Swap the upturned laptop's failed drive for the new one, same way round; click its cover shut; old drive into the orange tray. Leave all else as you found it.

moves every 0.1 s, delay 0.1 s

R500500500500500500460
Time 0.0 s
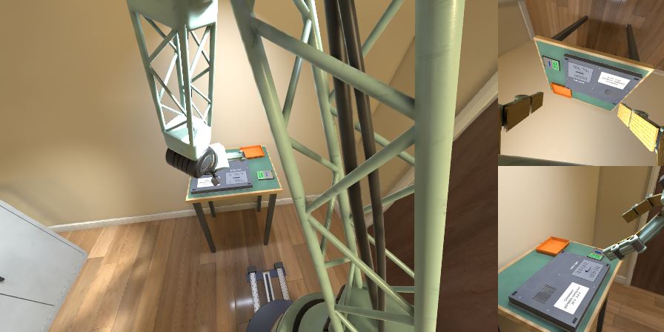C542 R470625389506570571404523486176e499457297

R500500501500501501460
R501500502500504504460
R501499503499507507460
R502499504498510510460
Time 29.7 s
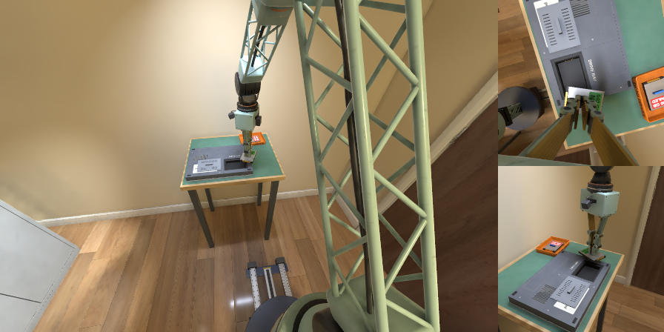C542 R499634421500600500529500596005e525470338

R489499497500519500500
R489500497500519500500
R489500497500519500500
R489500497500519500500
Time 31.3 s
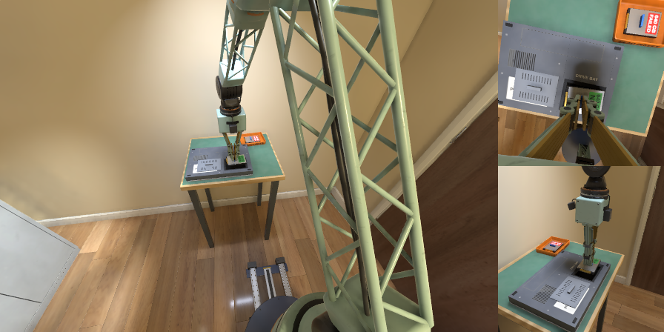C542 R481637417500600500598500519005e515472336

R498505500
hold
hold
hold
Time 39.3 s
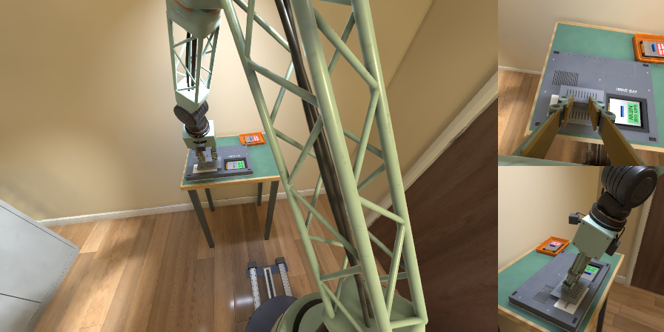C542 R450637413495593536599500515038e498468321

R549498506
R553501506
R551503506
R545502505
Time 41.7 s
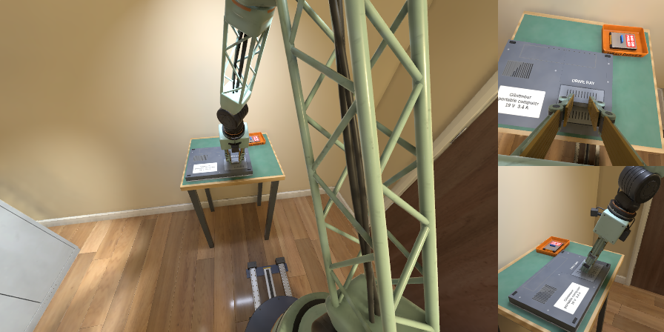C542 R482642417495593536599500515038e515466327

hold
hold
R499510500
R499507500
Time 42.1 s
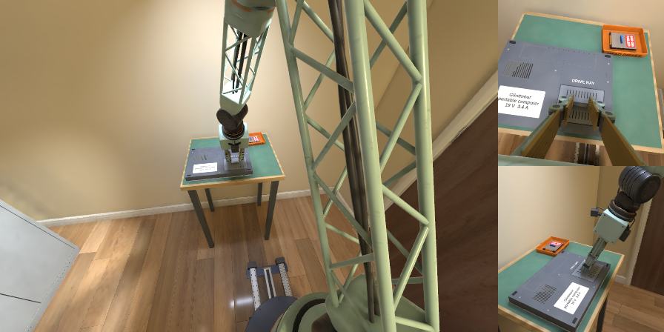C542 R482642417495593537599500515038e515466327

R499503500
R499501500499500500521
hold
R499500500
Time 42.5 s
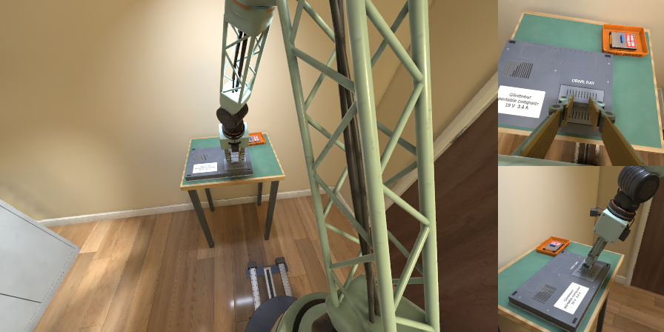C542 R483642417495593536599500515038e515465326

hold
hold
hold
hold
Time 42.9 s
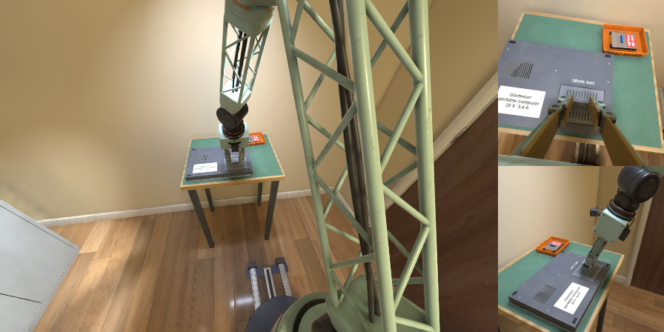C542 R483642417495593536599500515047e515465326

R500501500
hold
hold
R501492500
R501482499500500500520
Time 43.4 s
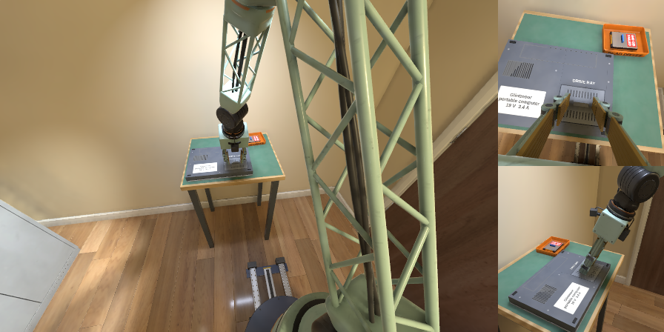C542 R482642417495593536599500515060e515465326

R502468495
R504461489
R508456480
R511457473
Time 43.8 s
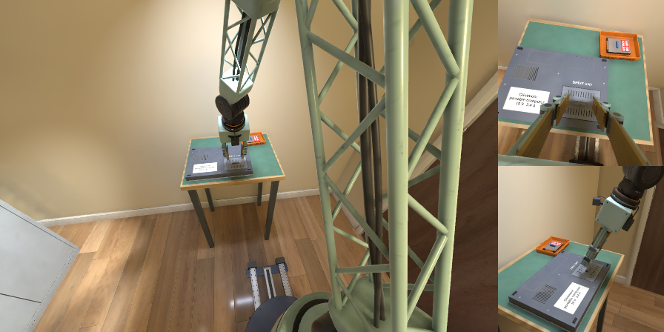C542 R483631415495593536599500515069e519460317

R511461472
R510466475
R507476481
R505484487
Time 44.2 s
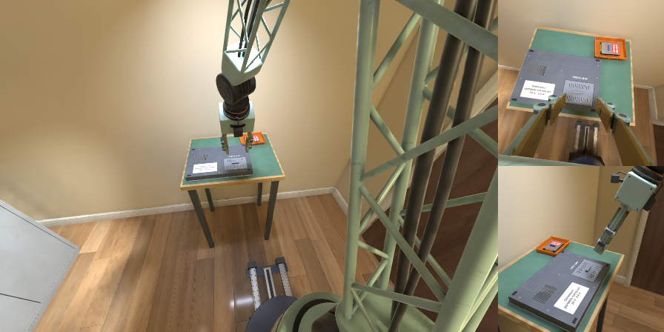C542 R488614404494593537599500515080e528450299

R502492495
hold
hold
R500501500
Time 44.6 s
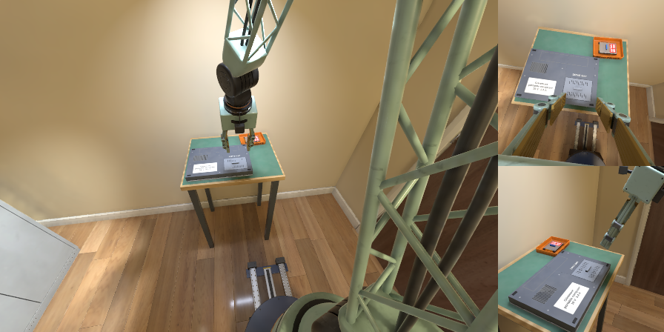C542 R489609401495593536599500515080e530448294

hold
hold
hold
hold
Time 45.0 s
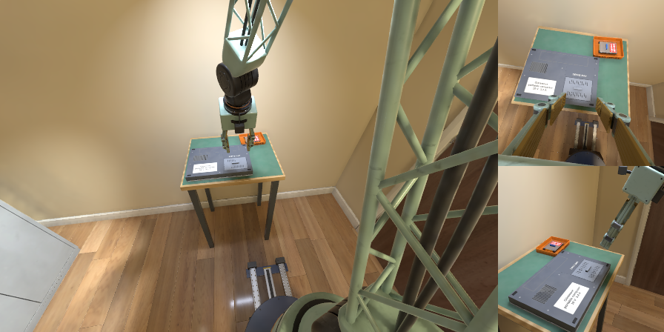C542 R489610401495593536599500515080e530448294

hold
hold
hold
hold
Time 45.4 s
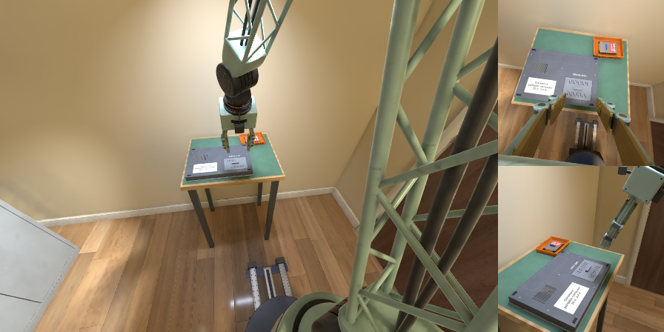C542 R489610401495593536599500515080e530448294

done
